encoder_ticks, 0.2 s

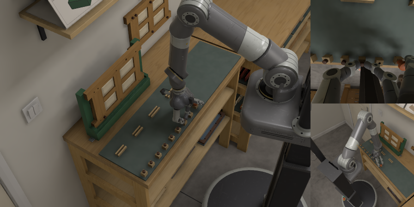R joints -6 49 -12 124 32 21 61, 426 -26 48, -13 4 -99, -27 -96 -1, 9, tips 0 -18 175, 30 118 162, 0 14 177, -30 118 163. Torso joints 954. Base. Camera 113 1133 1505, 24 -62 -75, -95 -31 -5
1982,2609,1915,3462,2408,2290,2745,9,0,-18,175,30,118,162,0,14,177,-30,118,163,954,0,0,2048

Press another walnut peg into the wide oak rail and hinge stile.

1975,2596,1906,3468,2400,2302,2746,0,0,-13,174,30,112,166,0,9,176,-30,117,163,954,0,0,2048
